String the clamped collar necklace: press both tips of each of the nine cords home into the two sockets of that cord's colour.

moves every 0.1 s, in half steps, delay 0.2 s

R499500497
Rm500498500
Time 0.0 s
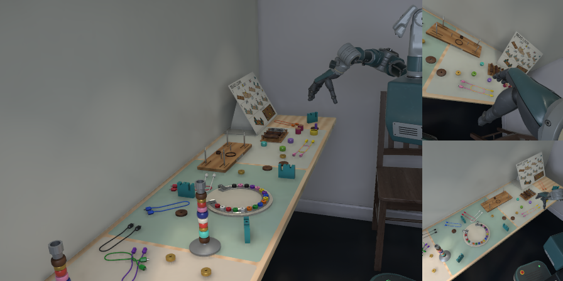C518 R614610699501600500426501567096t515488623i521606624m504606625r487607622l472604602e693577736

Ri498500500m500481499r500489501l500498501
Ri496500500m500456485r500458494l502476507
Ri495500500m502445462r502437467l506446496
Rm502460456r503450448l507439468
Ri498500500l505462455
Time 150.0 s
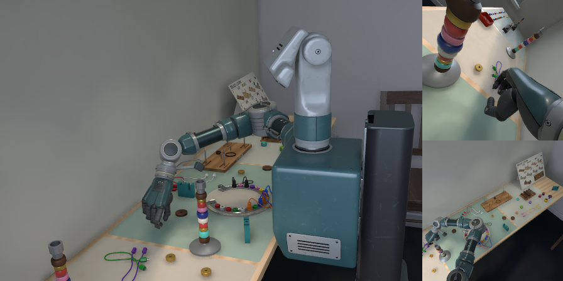C518 R453659531495600502475501403012t518528606i517566608m507544574r490541566l479539559e538592578

R456520424497472480500e394520435
R466520442497478485500e418522442
R479522463499486490500e444518457
R488520477501492494500
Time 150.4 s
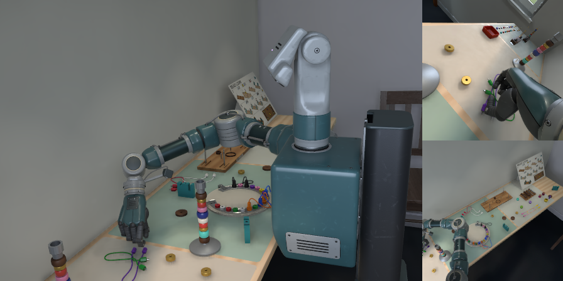C518 R443662513511599500497500400012t518528606i517566608m507544574r490541566l479539559e511594566

R494510490
R498504495
R501502498500500500500
hold
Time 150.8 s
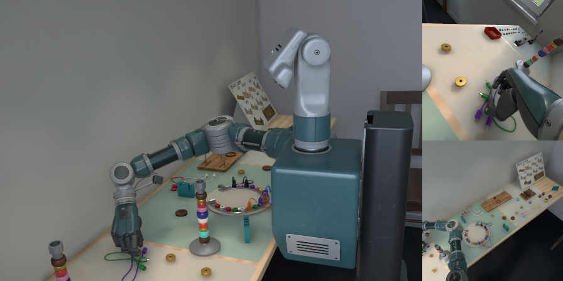C518 R441665510515599500503500400012t518528606i517566608m507544574r490541566l479539559e503597559

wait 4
R504498498
R505498498
hold
hold
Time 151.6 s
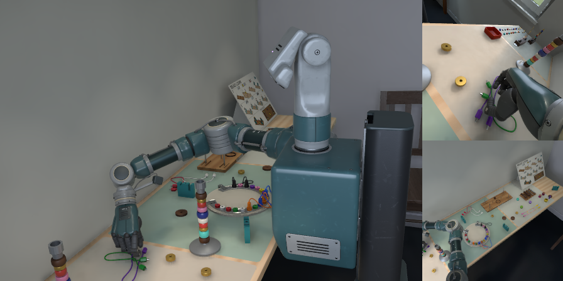C518 R441666510516599500503500400012t518528606i517566608m507544574r490541566l479539559e503597559

hold
R505500498500498500500
R513502498
R519508499500496500500
R521514500
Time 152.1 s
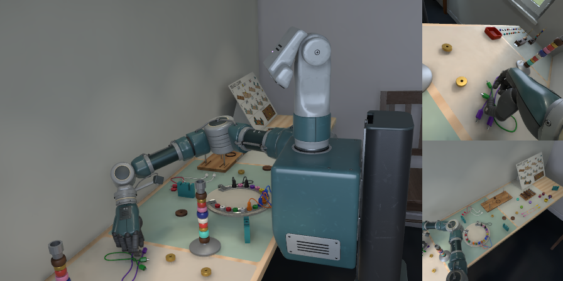C518 R442666510516599500503500400012t518528606i517566608m507544574r490541566l479539559e504597559

R516522500
R512526500502498501500
R506528497
R504528498
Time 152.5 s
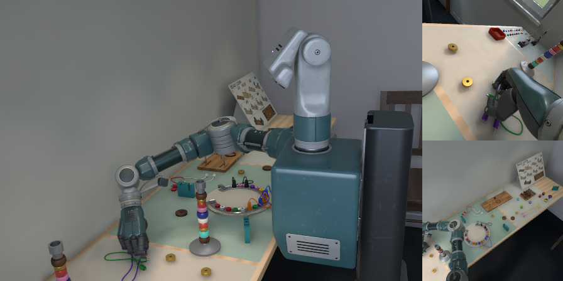C518 R445668510516599500505500400012t518528606i517566608m507544574r490541566l479539559e506599561

R502524497
R501516498
R501508498
hold
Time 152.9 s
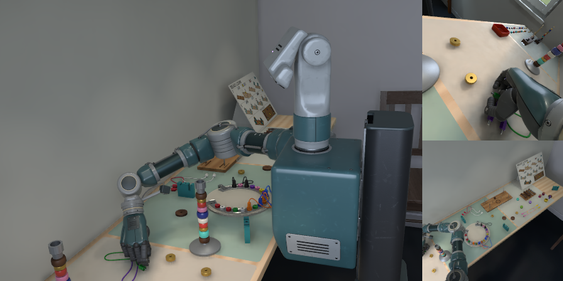C518 R446675510515599501506500400012t518528606i517566608m507544574r490541566l479539559e506602560

hold
R495498497
R490496497499500497500
R487498495
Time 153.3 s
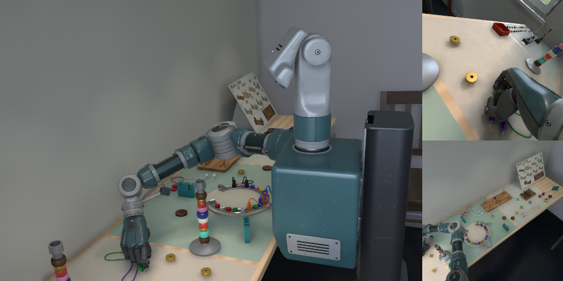C518 R446675510515599501506500400012t518528606i517566607m507544574r490541566l479539559e505602560

R487498495
hold
R498498499
hold
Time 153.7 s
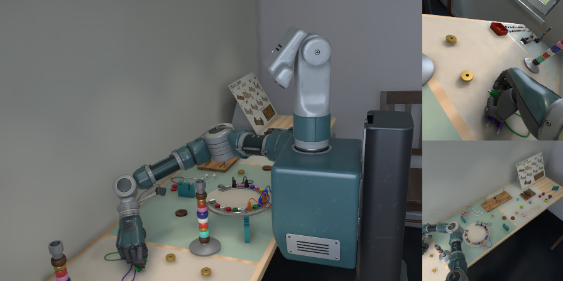C518 R443675510516599501506500400012t518528606i517566607m507544574r490541566l479539559e503603558

R501500498
hold
hold
R501500498t500503500i500498500
